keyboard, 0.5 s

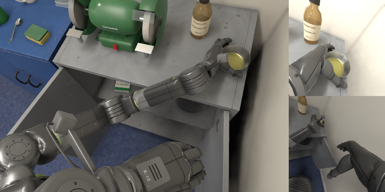R -17 400 29, 0 100 0, 90 0 43, 96, tips 15 -12 123, 21 106 124, 4 106 125, -13 107 122, -28 104 102. L 243 635 405, 85 51 10, 10 2 -99, 96, tips 15 25 116, 21 -119 116, 4 -119 118, -13 -120 114, -28 -116 93. Camera 1081, -11 91 40, 99 13 0

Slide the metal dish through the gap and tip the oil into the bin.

L> d1 f1
